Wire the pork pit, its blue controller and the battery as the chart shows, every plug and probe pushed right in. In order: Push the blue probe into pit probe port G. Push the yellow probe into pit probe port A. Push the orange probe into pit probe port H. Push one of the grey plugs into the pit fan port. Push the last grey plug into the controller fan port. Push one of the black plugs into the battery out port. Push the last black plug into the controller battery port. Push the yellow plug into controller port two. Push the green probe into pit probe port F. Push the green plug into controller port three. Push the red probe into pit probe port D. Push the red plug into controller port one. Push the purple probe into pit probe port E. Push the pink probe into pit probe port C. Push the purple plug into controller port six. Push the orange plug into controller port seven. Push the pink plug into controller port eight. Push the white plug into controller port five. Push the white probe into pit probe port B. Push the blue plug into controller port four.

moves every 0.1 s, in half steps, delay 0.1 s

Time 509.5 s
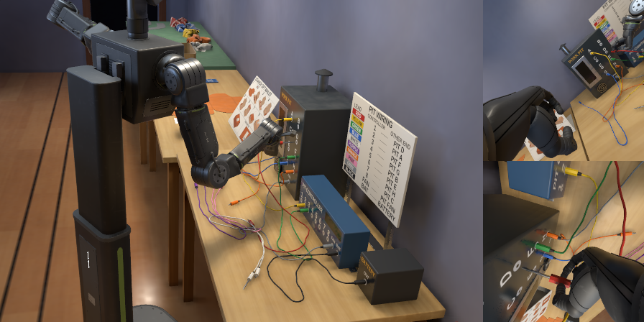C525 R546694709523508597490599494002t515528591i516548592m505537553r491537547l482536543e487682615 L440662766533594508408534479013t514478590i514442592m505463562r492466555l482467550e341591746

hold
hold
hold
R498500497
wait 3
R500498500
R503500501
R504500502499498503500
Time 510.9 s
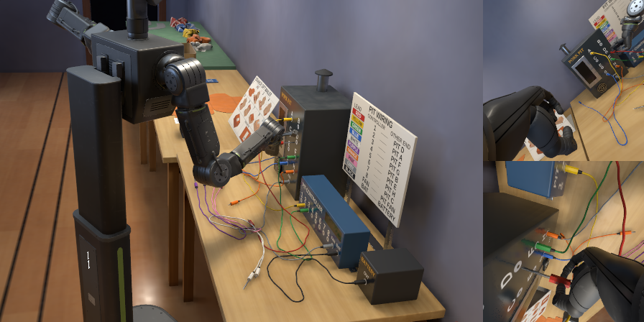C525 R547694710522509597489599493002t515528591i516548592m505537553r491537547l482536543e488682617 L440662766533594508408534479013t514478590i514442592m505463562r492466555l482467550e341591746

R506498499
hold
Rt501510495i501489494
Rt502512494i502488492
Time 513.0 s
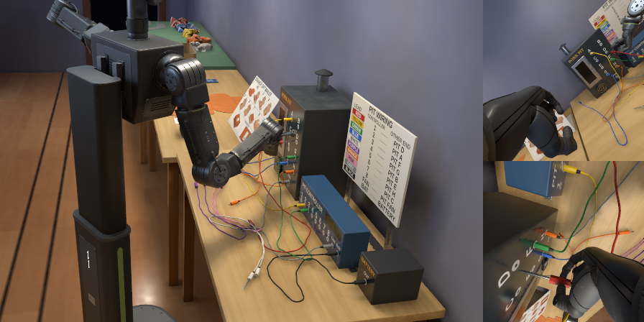C525 R545694710522509597489599493002t514528591i517547592m505537553r491537547l482536543e487682616 L440662766533594508408534479013t514478590i514442592m505463562r492466555l482467550e341591746

R509500499
R511498498500500504500
R509498499
R508498498
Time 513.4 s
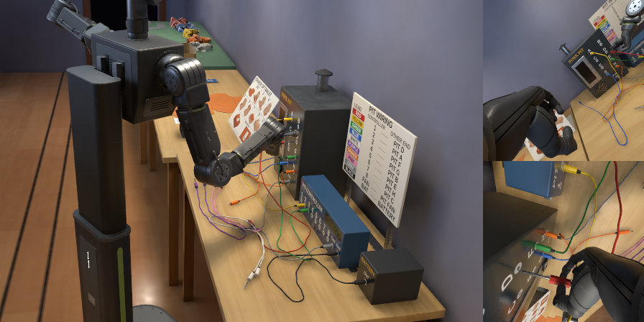C525 R547694710521510597486599493002t513528591i517547592m505537553r491537547l482536543e489682617 L440663766533594508408534479013t514478590i514442592m505463562r492466555l482467550e341591746

R506498499
Rt502511495i500490494
Rt503512494i501488493
R504500500t503514493i501487491
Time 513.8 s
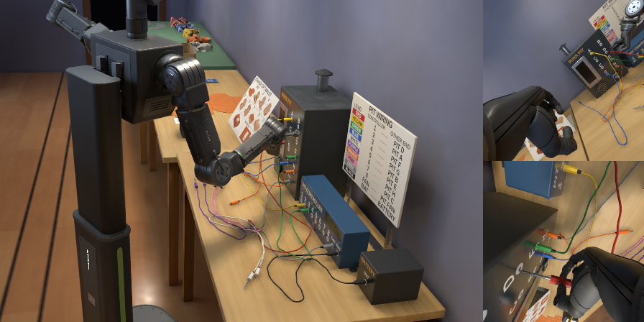C525 R547694710522510597486599493002t513528590i516547592m505537553r491537547l482536543e489681618 L439662766533594508408534479013t514478590i514442592m505463562r492466555l482467550e341591746

Rt504515492i503485490
Rt504517491i503484489
Rt505518490i504484489
R501498497
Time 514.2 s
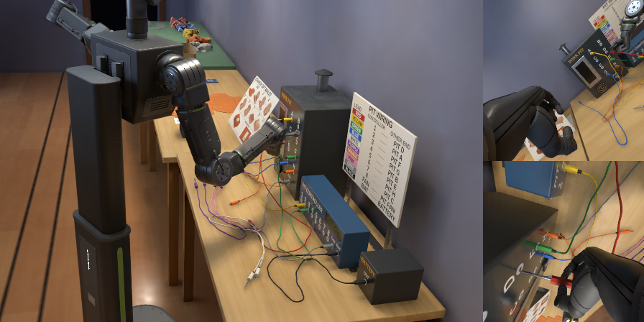C525 R547694710522510597486599493001t512528590i516547592m505537553r491537547l482536543e489681618 L439663766533594507408534479013t514478590i514442592m505463562r492466555l482467550e341591747

R495498496
R492498495
R487498494t504516492i503485491
R487498494t503511495i502490494
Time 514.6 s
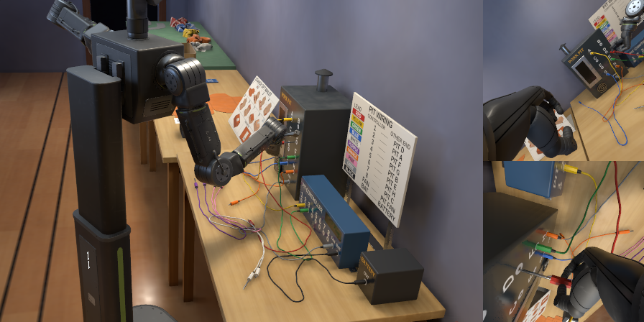C525 R547694710522510597486599493002t513528590i515547592m505537553r491537547l482536543e489682617 L440663766533594508408534479013t514478590i514442592m505463562r492466555l482467550e341591746

Rt503509496i502492495
Ri501491495
hold
hold
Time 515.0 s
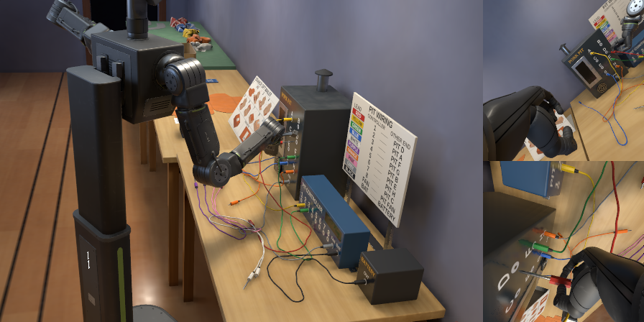C525 R545694710522510597486599493002t513528591i515547592m505537553r491537547l482536543e488682617 L439662766533594508408534479013t514478590i514442592m505463562r492466555l482467550e341591746

hold
hold
hold
hold
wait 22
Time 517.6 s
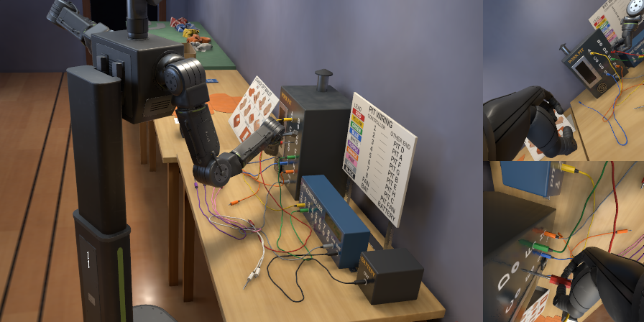C525 R546694710521510597486599493002t513528591i515547592m505537553r491537547l482535543e488682617 L440662766533594508408534479013t514478590i514442592m505463562r492466555l482467550e341591746

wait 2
R502498496
R504498495
R507498496
R509498495
R510498497
R510498497
